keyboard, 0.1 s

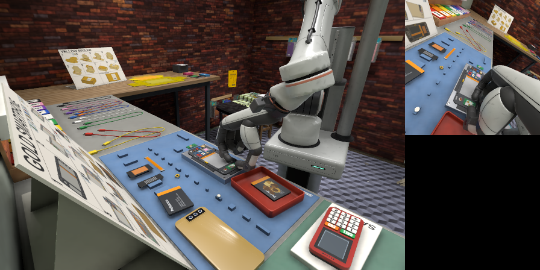R 82 326 516, -9 99 -7, -59 0 81, 7, tips 24 47 154, 25 87 156, 9 62 106, -14 57 94, -31 56 85. Base. Camera 344, 0 41 91, 100 1 0

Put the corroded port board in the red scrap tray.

> f1
